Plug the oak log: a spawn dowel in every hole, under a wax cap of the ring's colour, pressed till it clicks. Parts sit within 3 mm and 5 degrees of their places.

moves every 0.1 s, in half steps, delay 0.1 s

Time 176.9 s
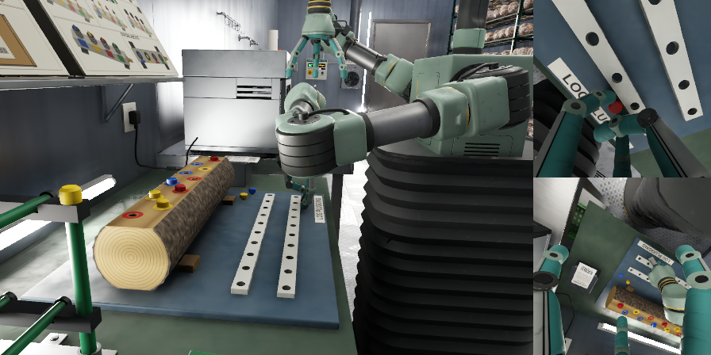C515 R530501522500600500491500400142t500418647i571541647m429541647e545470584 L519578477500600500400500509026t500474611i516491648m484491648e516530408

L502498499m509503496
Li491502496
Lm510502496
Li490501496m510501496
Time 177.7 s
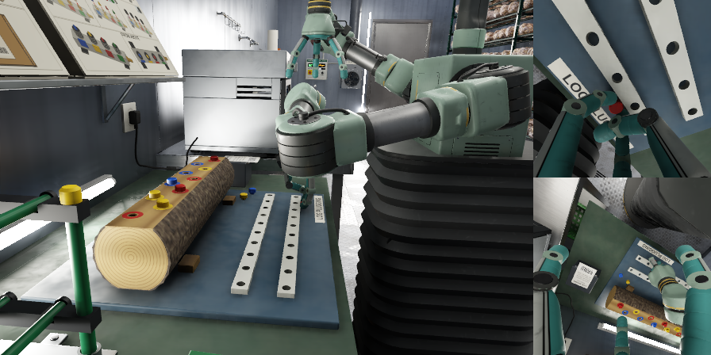C515 R530501522500600500491500400142t500418647i571541647m429541647e545470584 L519578477500600500400500509025t500474611i515492647m484491647e516530408

L492466495500506500500
L482464492500510500500
L465462484499516498500
L447460478499520498500
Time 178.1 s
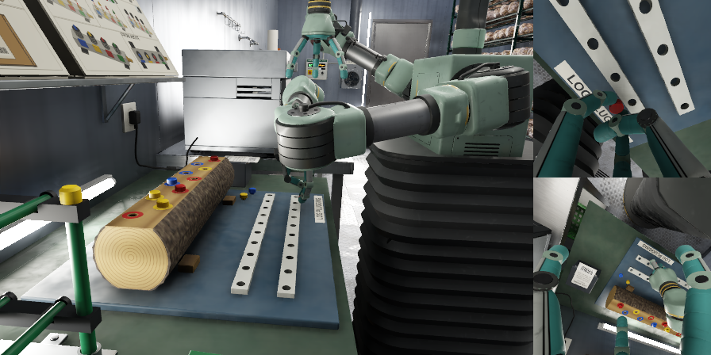C515 R530501522500600500491500400142t500418647i571541647m429541647e545470584 L517573476500600500401500512025t500474611i515492647m484492647e515527408

L426456469499524498500
L409450464499526498500
L396446457500530500500
L389444454500530500500
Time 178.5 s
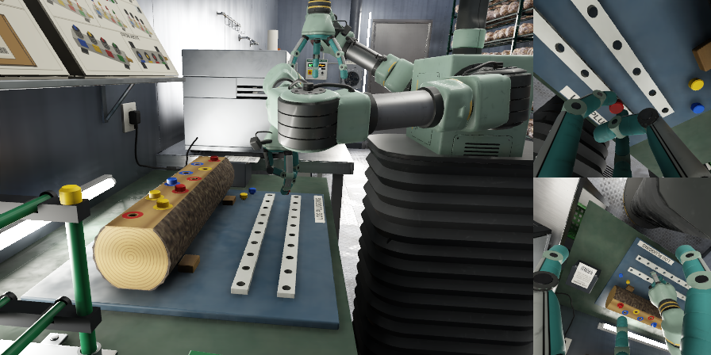C515 R530501522500600500491500400142t500418647i571541647m429541647e545470584 L505566471501600499403501525025t500474611i515492647m484492647e515519404

L388444452500532500500
L388444452500532500500
L387446451501532502500
L389448450501532502500
